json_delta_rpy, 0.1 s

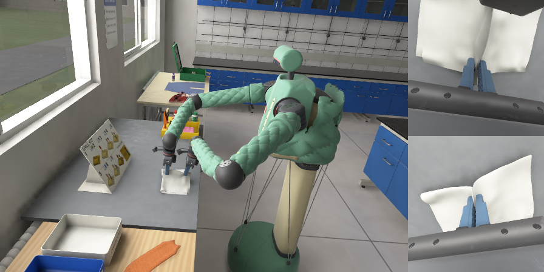R 728 191 62, 5 0 -100, 2 -100 0, 3. L 619 188 63, 27 0 -96, 2 -100 0, 9. Base. Camera 544 1641 978, -1 -91 -42, -100 -2 8

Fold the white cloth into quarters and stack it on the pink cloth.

{"right": {"position": {"x": -0.2, "y": -0.2, "z": 7.1}, "grip": 0.00}, "left": {"position": {"x": -0.4, "y": 0.1, "z": 7.3}, "grip": 0.05}}
